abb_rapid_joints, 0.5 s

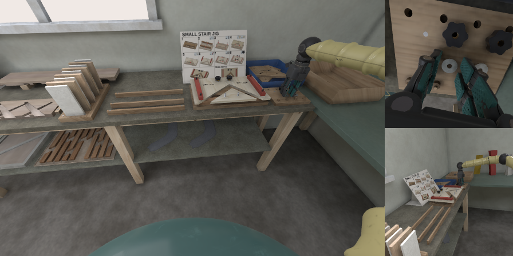R joints 116 53 54 69 110 82 14, 861 -569 30, 0 0 -100, -7 -100 1, 35. Torso joints 405. Base. Head -2 45. Camera 132 -5 494, 71 -3 -71, -4 -100 0
MoveAbsJ [115.8,52.6,53.7,69.0,109.6,82.0,14.4], vmax, fine, tool0;
g_MoveTo 35.1;
Set_torso [404.9];
Set_base [0.0,0.0,0.0];
Set_head [-2.3,44.9];

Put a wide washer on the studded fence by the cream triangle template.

MoveAbsJ [115.3,52.6,53.6,69.1,109.6,81.4,14.4], vmax, fine, tool0;
g_MoveTo 28.1;
Set_base [0.0,0.1,0.0];
